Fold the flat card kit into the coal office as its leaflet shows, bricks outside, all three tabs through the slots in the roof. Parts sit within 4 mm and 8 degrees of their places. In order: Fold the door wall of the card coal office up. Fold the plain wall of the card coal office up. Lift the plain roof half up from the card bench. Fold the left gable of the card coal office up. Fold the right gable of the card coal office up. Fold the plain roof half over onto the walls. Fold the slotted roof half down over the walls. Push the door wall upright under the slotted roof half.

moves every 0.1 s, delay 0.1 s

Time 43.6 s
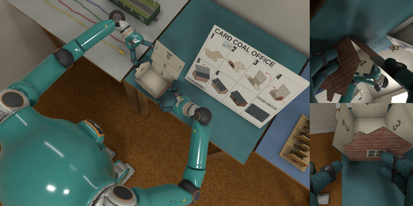C573 R513751333442562553567498575060t500461645i512539647m488538646e534736232 L492744377560550438577445531076t500547646i512454647m488454646e400724368

R499502501 L500495496510508487500
R499502500501500499500 L499495495510507487500
R499501500501500499500i500499499 L498496494510507487500
R499501501501501499500 L498497495510507488500
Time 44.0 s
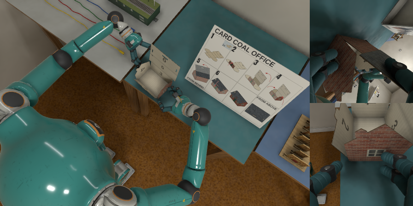C573 R513751334443562555566495575060t500461645i512539647m488538646e533736231 L492742375563548439567427512076t500547646i512454647m488454647e397726367

R500501501501501499500 L499498496509506490500e499506496
R499502501501501499500 L499499496506505493500e500506496
R497502502 L501500495504504495500
R496501503500501499500 L503500495503503496500
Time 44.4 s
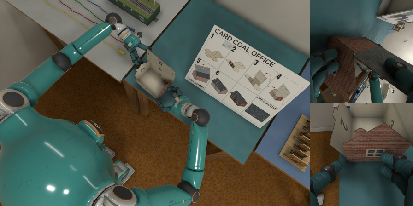C573 R512752334445562556567493574060t500461645i512538646m488538646e533737231 L492741373564547440556417495076t500547646i512454647m488454647e396728366

R496500504501502499500 L503500495502502498500
R495501503i500501501 L504501495501501499500
L504501496501500499500
R496500503
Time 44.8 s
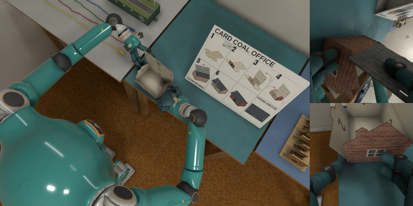C573 R512752335447562558569491571060t500461645i512538646m488538646e532738230 L492741372564547439553416490077t500547646i512454647m488452646e396728365

L503502497m500504501
hold
R496500502500499500500 Lm500505501
R496500502501500500500 L503501496500500498500
